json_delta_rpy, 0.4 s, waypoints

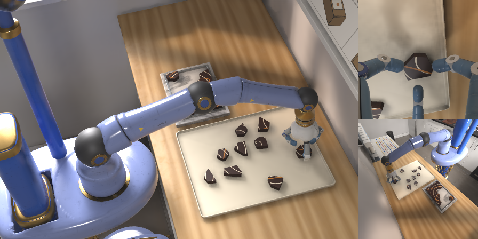R 722 -28 870, 7 -1 -100, 70 -71 6, 48, tips 0 -32 133, 28 16 133, -28 16 133. Base. Camera 118 -1040 2428, 12 63 -77, 96 -28 -8

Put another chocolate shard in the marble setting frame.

{"arm": {"position": {"x": 1.1, "y": -0.6, "z": -14.7}, "rotation": {"roll": 0.0, "pitch": -0.1, "yaw": 0.0}, "thumb": {"thumb_x": 0.0, "thumb_y": -0.3, "thumb_z": 0.2}, "index": {"index_x": -0.8, "index_y": -0.6, "index_z": -0.1}, "middle": {"middle_x": 0.2, "middle_y": -0.1, "middle_z": 0.2}}, "base": {"forward": 0.1, "left": -0.1, "turn_left": 0.0}}
